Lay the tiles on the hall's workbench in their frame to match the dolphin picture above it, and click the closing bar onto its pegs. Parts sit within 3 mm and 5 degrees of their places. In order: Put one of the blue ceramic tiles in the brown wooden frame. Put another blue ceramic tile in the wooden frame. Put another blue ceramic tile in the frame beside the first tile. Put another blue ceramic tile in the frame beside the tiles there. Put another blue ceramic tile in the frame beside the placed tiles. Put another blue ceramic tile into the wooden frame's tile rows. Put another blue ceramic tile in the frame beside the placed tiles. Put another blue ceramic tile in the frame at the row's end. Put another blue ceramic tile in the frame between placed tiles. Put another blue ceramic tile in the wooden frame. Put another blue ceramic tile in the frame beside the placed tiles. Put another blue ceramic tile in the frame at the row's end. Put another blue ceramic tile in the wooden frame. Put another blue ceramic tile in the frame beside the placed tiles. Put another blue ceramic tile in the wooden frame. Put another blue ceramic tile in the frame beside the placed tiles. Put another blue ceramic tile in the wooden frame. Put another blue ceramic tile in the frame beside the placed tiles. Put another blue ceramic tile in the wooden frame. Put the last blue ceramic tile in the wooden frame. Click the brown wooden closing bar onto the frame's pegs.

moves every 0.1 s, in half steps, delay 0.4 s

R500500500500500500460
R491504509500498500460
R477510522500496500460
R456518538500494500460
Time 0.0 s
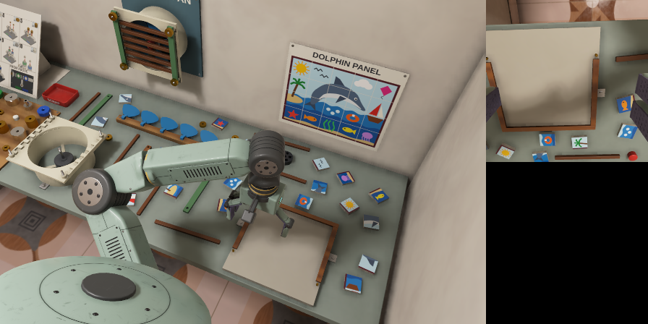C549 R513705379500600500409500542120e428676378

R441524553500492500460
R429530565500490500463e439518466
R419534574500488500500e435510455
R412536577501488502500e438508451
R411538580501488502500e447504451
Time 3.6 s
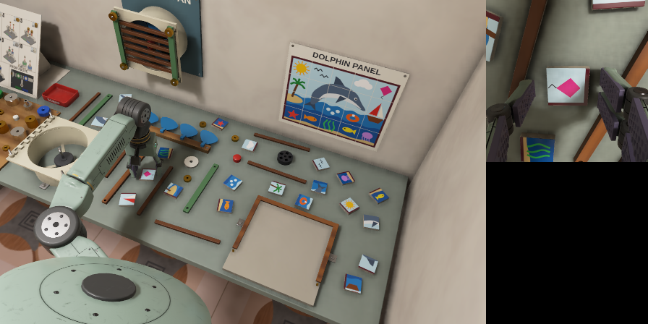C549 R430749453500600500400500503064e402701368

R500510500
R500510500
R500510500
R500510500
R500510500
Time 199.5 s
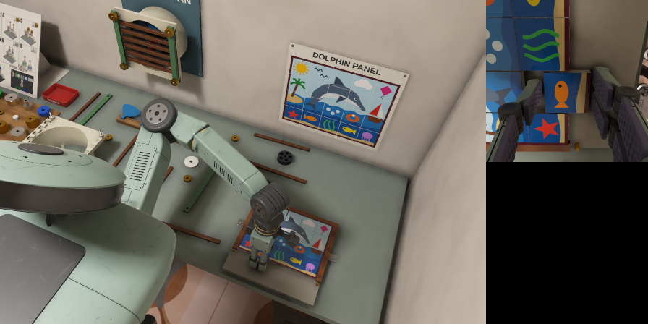C549 R518749382500600500461500408053e451686443

R507492510518500492500e511484491
R507496521509500496500
R509500525
R510500522
R507500515
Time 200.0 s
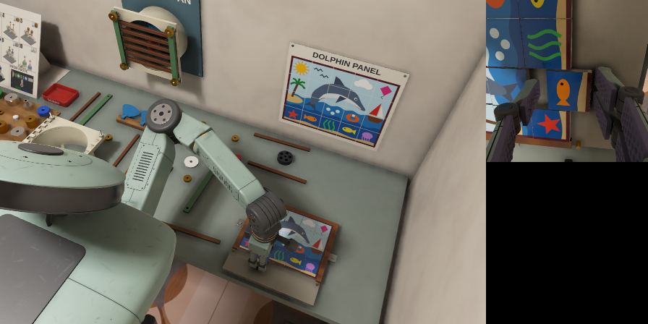C549 R519748382505599513461514409054e454685442

R503500507
hold
hold
R500500500
hold
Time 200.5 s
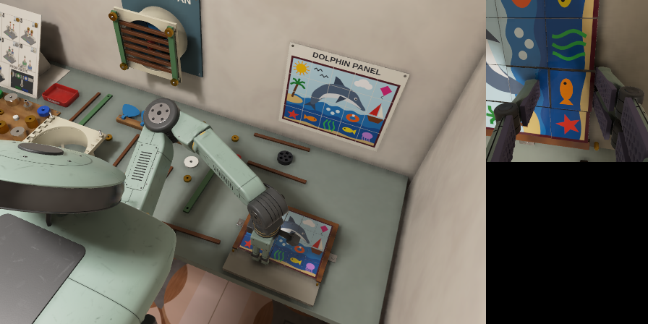C549 R521748387506599515462517409054e453685442

R499488498500500500476
R495468494
R480460509501508502500
R455466542500522504500
R432480573496534506500
R416492586493540510500e372566532
R409498590490544511500e359554513
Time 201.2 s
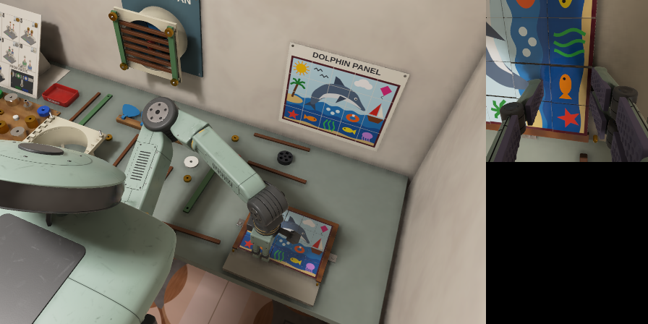C549 R520744387507599515461517409043e452683441

R403500590488548512500e349542496
R400500585489546509500e350518474
R396502585491548509500e350504456
R396502580493546508500e362490442
R391500578495548504500e366488427
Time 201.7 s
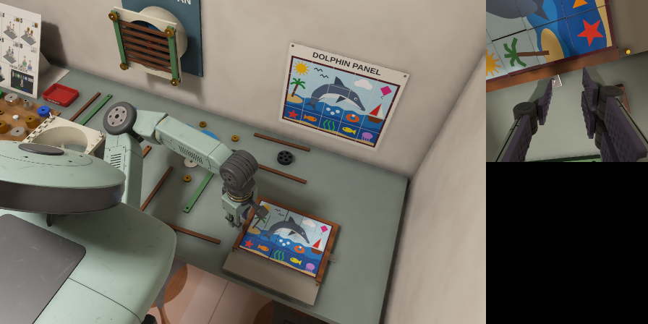C549 R501740406504600508433509426030e425693447

R393500573499548503500e383498426
R389500570501548502500e393500419
R385500570501548502500e402492410
R383500566501548502500e413498410
R382500560501548502500e426498410
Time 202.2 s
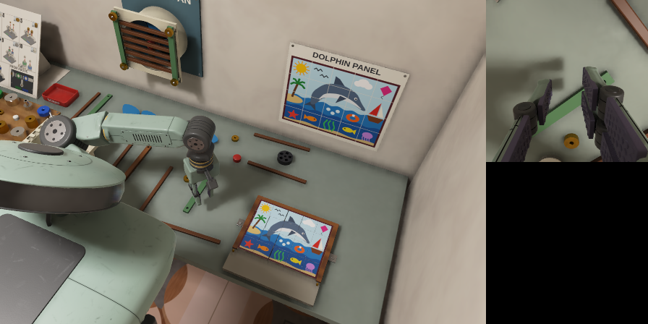C549 R473740427501600500408501460030e387695435

R381502556501548502500e436500413
R379500553501548502500e447496417
R376500552501548502500e456488417
R387506542501542502500e468498433
R406518534501536502500e474518452
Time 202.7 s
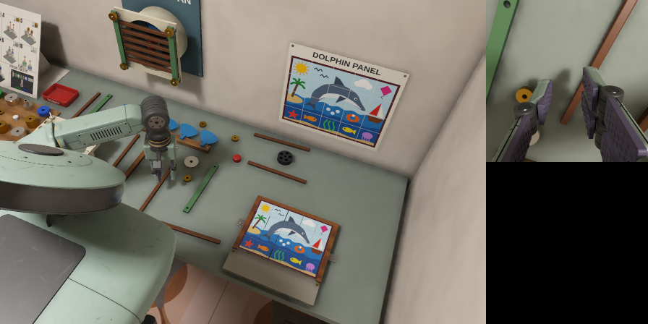C549 R444740444501600500400501501030e363696412

R436530523501524502500
R470536511501512502500
R493532503
hold
hold
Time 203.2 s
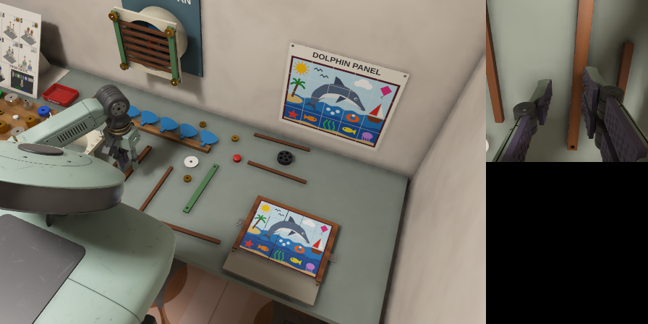C549 R415742454501600499407501537030e352697393

hold
R503512501
R504524500
R503526501
R502518499
R500510500
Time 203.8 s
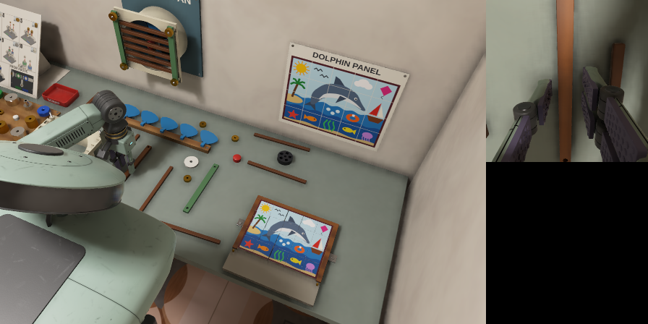C549 R413747455500600500408500540030e350701392

hold
hold
hold
R500500500500500500482
hold
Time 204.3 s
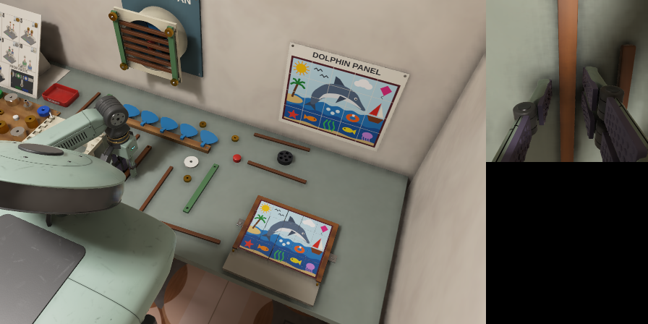C549 R414752455500600500408500540030e350703392

hold
hold
hold
hold
R500486500
R500466500500500500496
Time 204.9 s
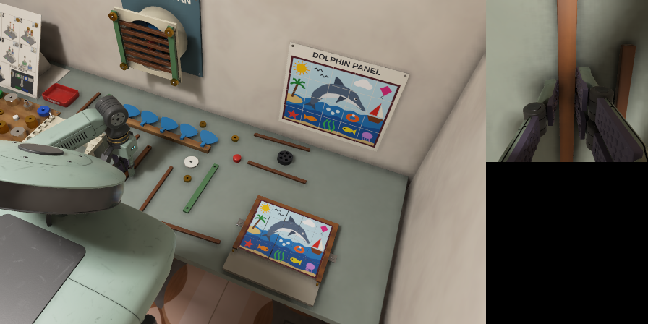C549 R414752455500600500408500540016e350703392

R515448493500494500500
R542442481500486500500
R576452470500474500500
R604476459500464500500
R619494453500458500500e542444549
R625500447499456498500
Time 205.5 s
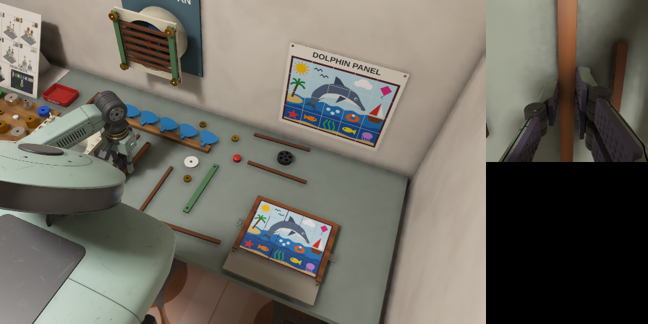C549 R415746455500600500408500538015e351700393

R627500447499456498500e558470575
R622502449499458498500e566494587
R623502446499458498500e576496591
R623500442499456498500e590498591
R620500439499456498500e599510593
